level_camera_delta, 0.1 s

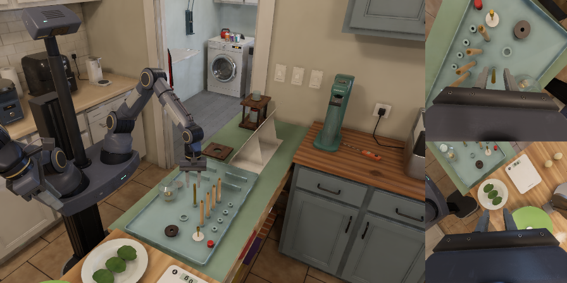R -393 521 567, 33 92 20, 51 0 -86, 31. L -68 799 975, 0 98 -21, -100 0 -1, 34. Base. Camera 1817, 1 51 86, 100 -2 0

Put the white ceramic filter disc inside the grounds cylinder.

R500500501 L501495492 B500500500
